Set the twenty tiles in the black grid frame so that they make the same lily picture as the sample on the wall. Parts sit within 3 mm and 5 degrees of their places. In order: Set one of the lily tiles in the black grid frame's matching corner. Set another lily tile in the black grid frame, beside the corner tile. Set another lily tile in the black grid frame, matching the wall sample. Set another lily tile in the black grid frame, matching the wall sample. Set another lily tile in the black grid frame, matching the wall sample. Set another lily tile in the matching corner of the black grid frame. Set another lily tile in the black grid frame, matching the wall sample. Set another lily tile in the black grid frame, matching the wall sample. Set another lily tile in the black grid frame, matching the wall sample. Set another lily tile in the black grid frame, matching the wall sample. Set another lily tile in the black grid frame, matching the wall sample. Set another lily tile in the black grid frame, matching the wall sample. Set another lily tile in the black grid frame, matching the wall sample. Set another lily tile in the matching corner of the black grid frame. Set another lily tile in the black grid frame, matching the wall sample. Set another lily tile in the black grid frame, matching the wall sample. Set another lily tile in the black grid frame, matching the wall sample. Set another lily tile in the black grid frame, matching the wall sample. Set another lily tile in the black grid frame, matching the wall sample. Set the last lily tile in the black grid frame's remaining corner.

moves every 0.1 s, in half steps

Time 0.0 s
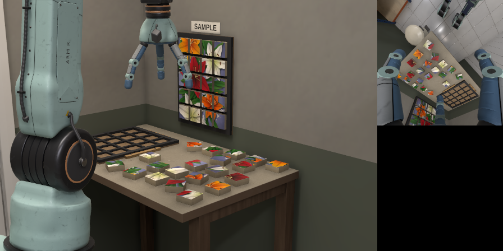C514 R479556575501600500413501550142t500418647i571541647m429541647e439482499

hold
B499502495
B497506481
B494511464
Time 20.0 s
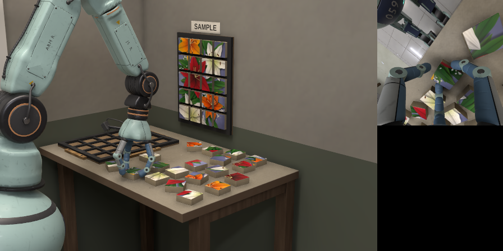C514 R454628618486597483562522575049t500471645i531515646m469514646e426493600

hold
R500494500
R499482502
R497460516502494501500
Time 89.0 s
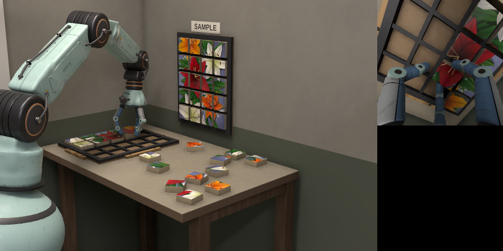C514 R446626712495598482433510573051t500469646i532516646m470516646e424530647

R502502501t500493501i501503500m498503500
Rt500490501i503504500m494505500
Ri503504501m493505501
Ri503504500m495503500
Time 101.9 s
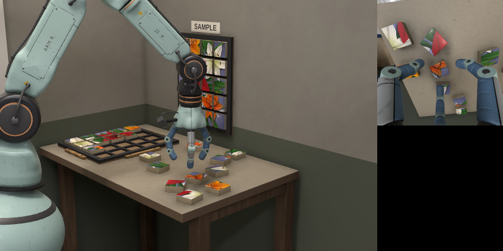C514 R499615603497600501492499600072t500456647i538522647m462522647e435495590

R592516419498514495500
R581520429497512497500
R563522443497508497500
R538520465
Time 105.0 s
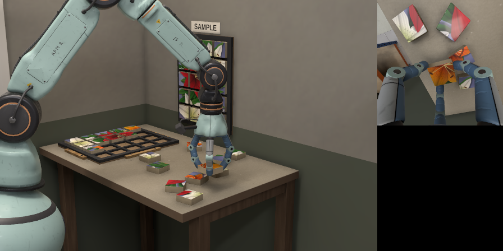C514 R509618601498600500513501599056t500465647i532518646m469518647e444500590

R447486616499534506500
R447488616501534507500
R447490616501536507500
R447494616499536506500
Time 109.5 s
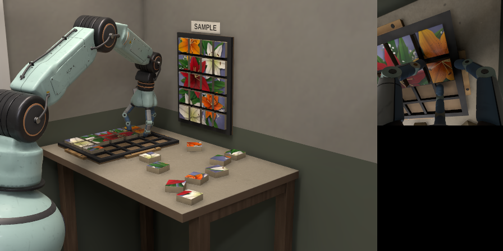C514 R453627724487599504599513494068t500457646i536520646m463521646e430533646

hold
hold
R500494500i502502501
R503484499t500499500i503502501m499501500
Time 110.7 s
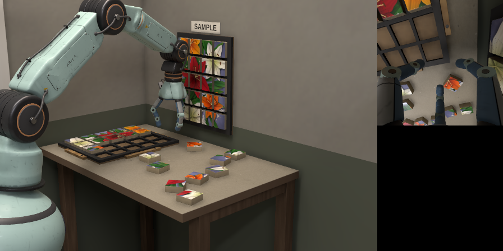C514 R484616696497600502600504498071t500457646i538522647m463521646e438520631

R582520425497498492500
R563526443498498495500
R536524464497498497500
R515516487
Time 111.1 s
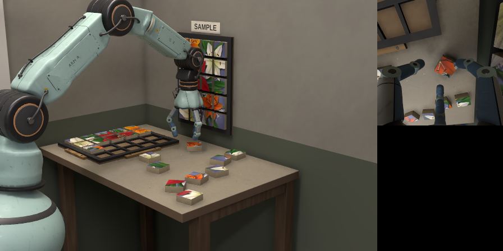C514 R496620685499600500600501500071t500457646i538522647m463521646e444520626

R503508499
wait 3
R500500500
hold
hold
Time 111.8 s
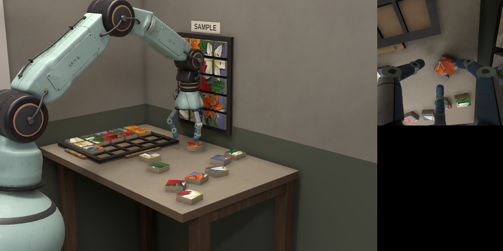C514 R496621685500600500600500500071t500457646i538522647m463521646e444521626

R499516502501498498500
R499532502
R497536501
R500530500t500506500i494497499m505497500
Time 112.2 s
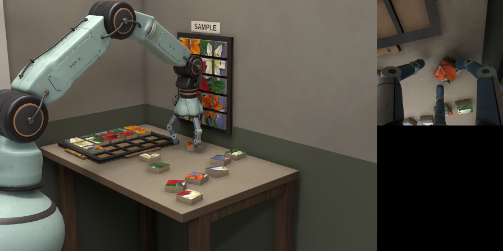C514 R496627685501600500600499501070t500457646i538522647m463521646e445523628

R500522500t500512500i489494499m510494500
R500512500t500512500i489494500m510494500
R500506500t500503499i496498499m504498499
Rt500502499i494497498m507497498
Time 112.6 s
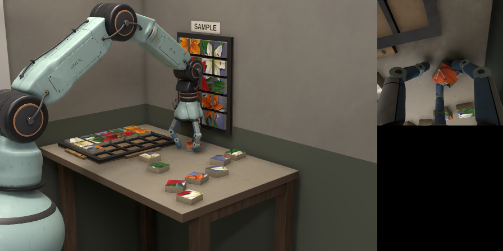C514 R496629685501600500600499501054t500467646i531517647m469517647e445524628

hold
hold
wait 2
R500494500
R498482499500498500500
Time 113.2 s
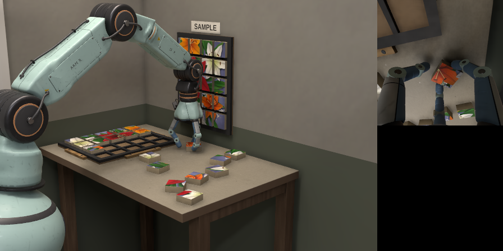C514 R496629685501600500600499501052t500468646i531516646m469516646e445524628

R489458499500490500500
R478442499499476502500
R453448496500450504500
R430464494503426508500
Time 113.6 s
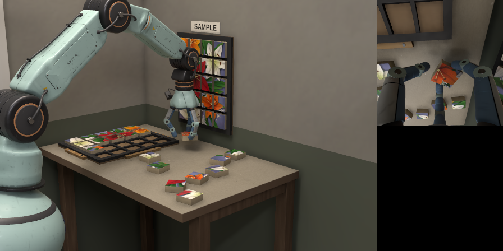C514 R491619685499600500598501522051t500468646i531516646m469516646e441517625

R421478495503418508500
R417484495505414509500
R417490495505412509500
R419492494507414510500
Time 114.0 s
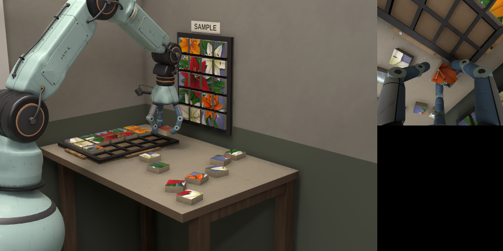C514 R473615683493600501565504576051t500468646i531516646m469516646e433508622

R418496496508414510500
R419498494509416509500
R418502496512414508500
R419504494514414508500
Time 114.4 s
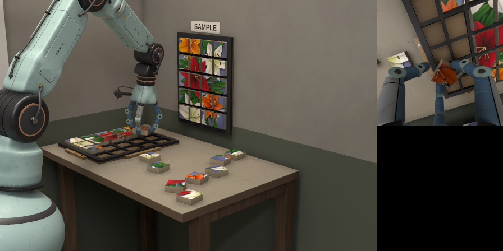C514 R454615682486599501505499600051t500468646i531516646m469516646e427503619

R419506494514416508500
R421510495514420508500
R432516495514428508500
R447520496511444505500
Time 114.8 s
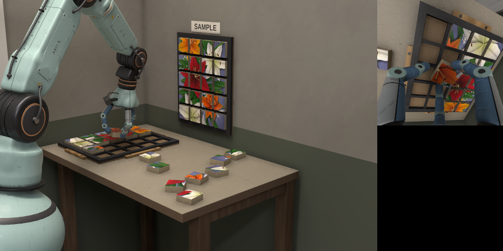C514 R437617681480598501448488585051t500468646i531516646m469516646e422500619

R466520498507466503500
R485514500504486502500
R496508498
hold
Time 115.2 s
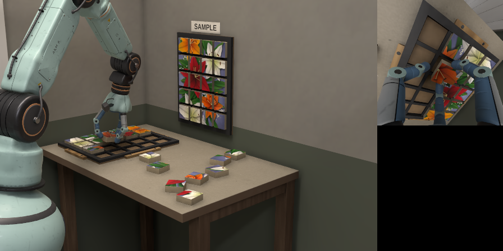C514 R433620680478598501435485574051t500468646i531516646m469516646e421501620

R502500501
hold
hold
hold
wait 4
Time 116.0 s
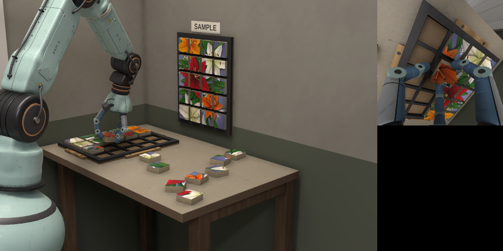C514 R433621680478598501435485575051t500468646i531516646m469516646e421501620

R499510502501502503500
R497520503
R499522502501502503500
R500520500
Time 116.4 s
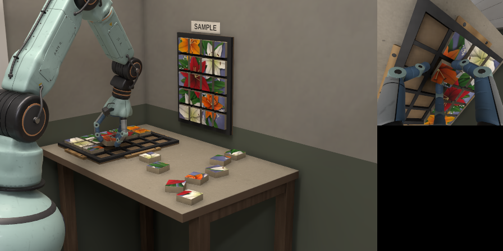C514 R432624681477597502437483576051t500468646i531516646m469516646e422502621

R500514500500500500500
R500510500
R504506500
R509504500498500499500
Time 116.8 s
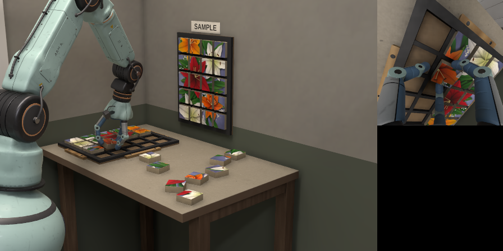C514 R433626681477597502437483575051t500468646i532516646m469516646e423504623

R506504501494500493500
R501504503491500487500
Rt500498500i495499499m502500499
R502502501498500495500t500493501i499502500m496503500
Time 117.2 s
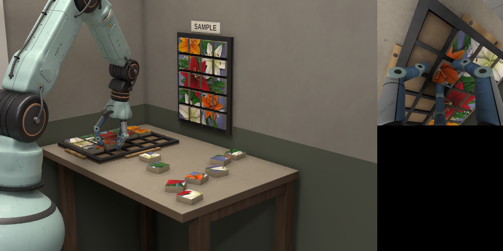C514 R433627681483598497436491576053t500467646i534517646m471516646e422504624

Rt500490501i503504501m493505501
R500500500m492505501
Ri502503500m495503501
Ri501502500m498501500
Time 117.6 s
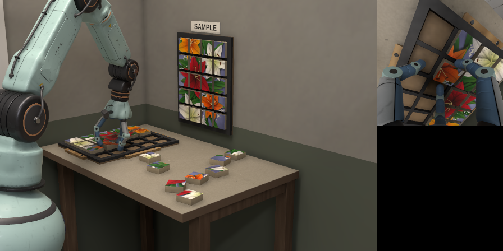C514 R434627681484599497436491576067t500458647i536521647m464521647e422504624

R500500500i501502500
hold
hold
R500484500499498502500i500499500
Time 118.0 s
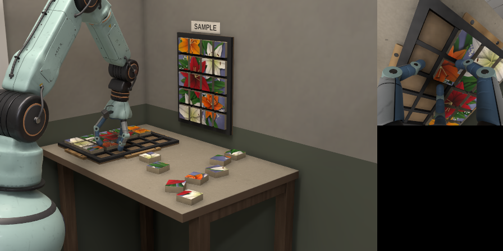C514 R433627681483599497435491576068t500458647i536522647m464521647e422504624

R497468501501494498500
R486464507504478486500
R474468513507464475500
R476482513506466477500
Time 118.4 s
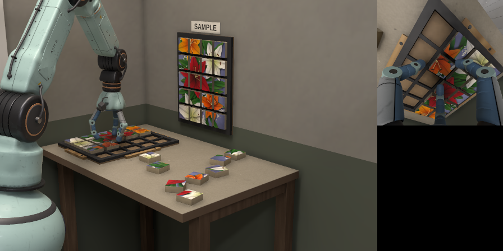C514 R430619683496600499422497562068t500458647i537521647m464521647e417500620

R487494509504478486500
R496500505501488494500
hold
hold
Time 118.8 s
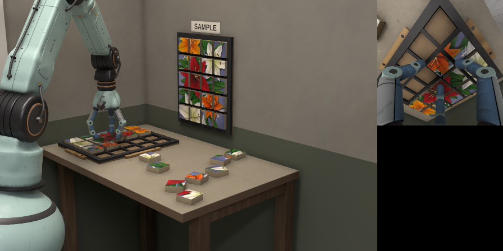C514 R429619684500600500417500556068t500458647i537521647m464521647e415499620

hold
hold
R502500495500506500500t500498500i502501500m498501500
R508500486500514500500
R522498466500534500500t500498500
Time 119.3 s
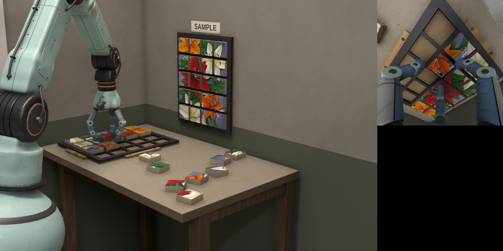C514 R430619682500600500420500560070t500457647i537521647m463522647e415498619

R536496446500554500500
R547494427500574500500
R554494415500590500500
R558494412498596499500
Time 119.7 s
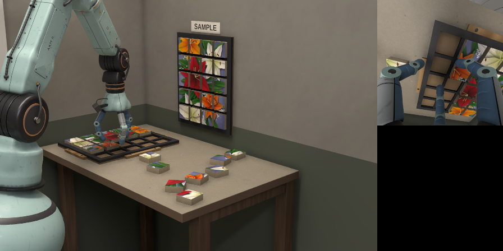C514 R440618668500600501461499592071t500456647i538522647m462522647e417494610

R556494411498596499500
R555496413498596499500
R553496417498596499500
R553496417498598499500
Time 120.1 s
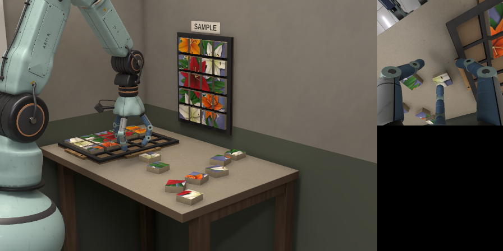C514 R452617648500600500534500594072t500456647i538522647m462522647e418490600

R552496420498596499500
R553498418498596499500
R552498420498596499500
R551498422498596499500
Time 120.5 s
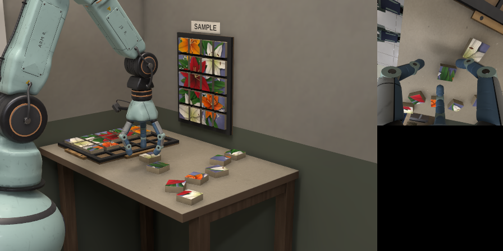C514 R464617631500600501588500547072t500456647i538522647m462522647e419489594

R550500419498598499500
R550502419498598499500
R552504420498598499500
R551506422498594499500
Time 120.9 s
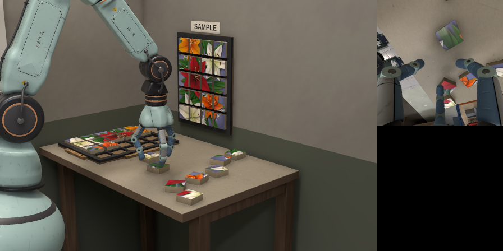C514 R475617613500600501596500474072t500456647i538522647m462522647e422489591

R550508424498590499500
R544510432498580499500
R536514446498564499500
R521514468498538499500
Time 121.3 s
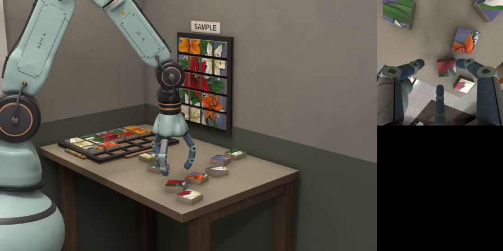C514 R485619598500600500564500423072t500456647i538522647m462522647e428491588

R511512485498518499500
R503506497
hold
R500502500500500500500
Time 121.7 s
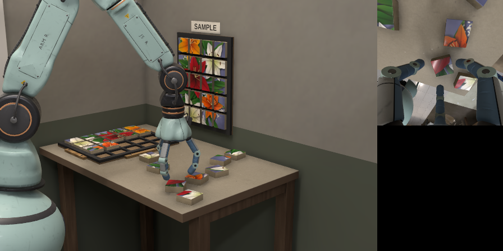C514 R486621597500600500558500418072t500456647i538522647m462522647e430492588

hold
R500500500
hold
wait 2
R500518500
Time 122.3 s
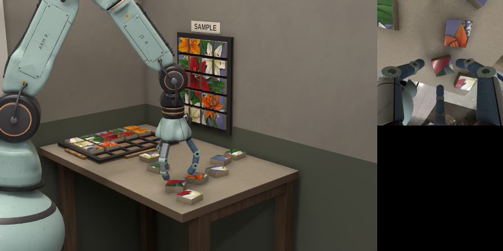C514 R486621597500600500558500418072t500456647i538522647m462522647e430492588

R498534499
R498536499
R500528500t500505500i495498500m504498500
R500520500
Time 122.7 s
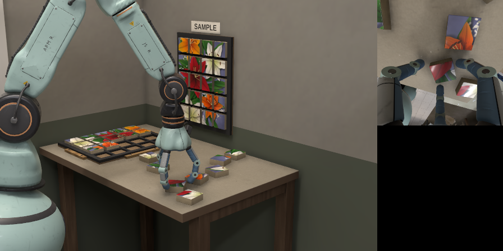C514 R486628597500600500558500418070t500457647i538522647m462522647e435495589

R500512500t500505500i495498500m504498500
R500506500t500505500i495497500m504497500
Rt500505500i495497500m504497500
Rt500505500i495497500m504497500
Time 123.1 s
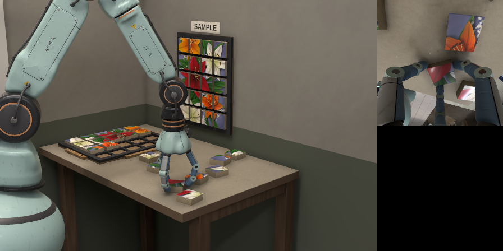C514 R486630597500600500558500418058t500463647i532519647m467519647e436495590

Rt500501500i499499500m501500500
Rt500504499i495496498m505497499
Rt500506498i492495497m508496498
hold
R500494500t500507498m508495498
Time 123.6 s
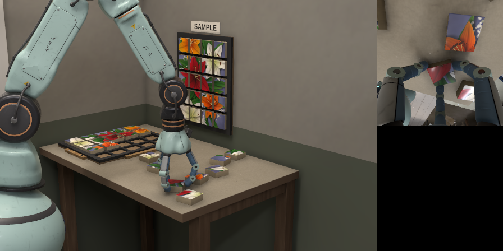C514 R486629597500600500558500418056t500465646i531518646m468519647e436495590

R499482502
R496462509502494501500t500506499
R487446525501486503500
R471450559500476504500
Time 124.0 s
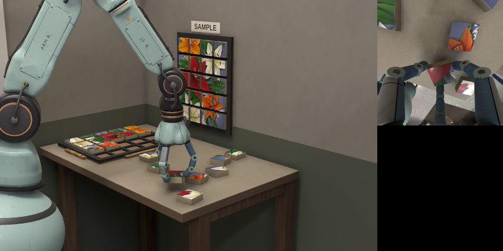C514 R485622599499600501562501421056t500465647i531518646m468518647e430492589

R458464593502466505500
R453478608501462507500
R448484615503460508500
R447488616505462509500
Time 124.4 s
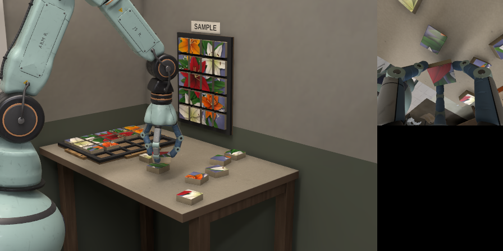C514 R474616621495600500581504441056t500465647i530518646m468518647e424490593

R449492613505466509500
R448494615505468509500
R447496616505468509500
R446498618505470509500
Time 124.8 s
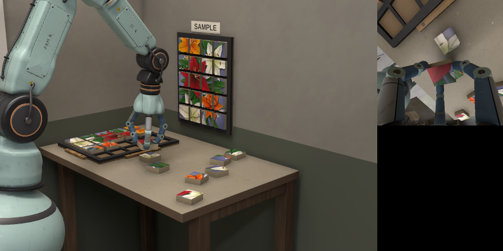C514 R463614646490599500592510463056t500464647i530518646m468518647e423492601

R447500616507474510500
R447504616507476510500
R448506615505476509500
R449508613505480509500
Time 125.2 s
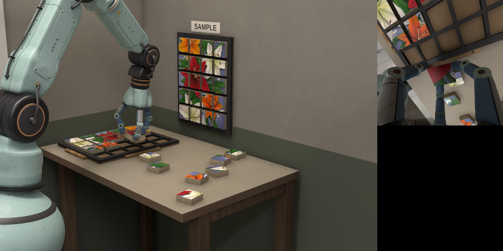C514 R451614671484599500597516482056t500464647i530518646m468518647e424498613

R449512611507482508500
R456518596506486507500
R466522575504490506500
R480520544505494504500
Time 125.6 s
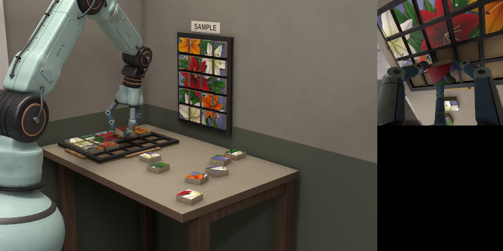C514 R441618691479598500598521493056t500464647i530518646m468518647e425506626

R491514520
R498506505
hold
hold
